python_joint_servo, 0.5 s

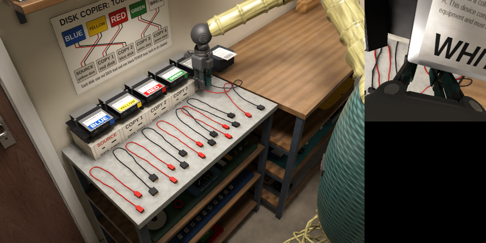R joints 131 64 34 104 -77 -69 55, 687 -486 69, 0 1 -100, -42 -91 -1, 32. Torso joints 579. Camera 310 626 861, 31 -69 -65, -93 -35 -7
arm.servo_j([2.285, 1.112, 0.593, 1.822, -1.343, -1.199, 0.955])
arm.gripper.move(0.032)
torso.move(0.579)

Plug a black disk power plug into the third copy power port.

arm.servo_j([2.349, 1.170, 0.614, 1.929, -1.381, -1.272, 0.561])
arm.gripper.move(0.039)
